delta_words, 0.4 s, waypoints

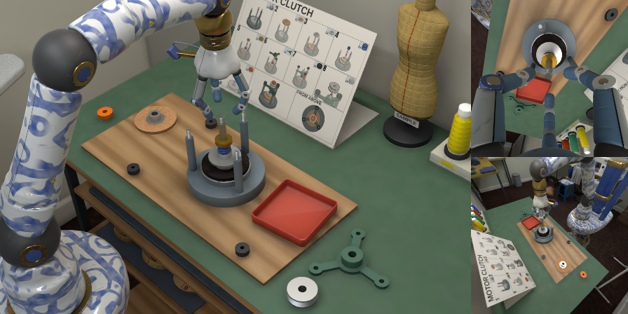R -77 856 1143, 0 100 0, 74 0 68, 48, tips 0 -31 146, 28 16 146, -28 16 147. Base. Camera 1872, -4 66 75, 100 5 0

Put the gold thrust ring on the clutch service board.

R down 82 tipaway 0 close 1t500500500i500500500m500500499 B500500500
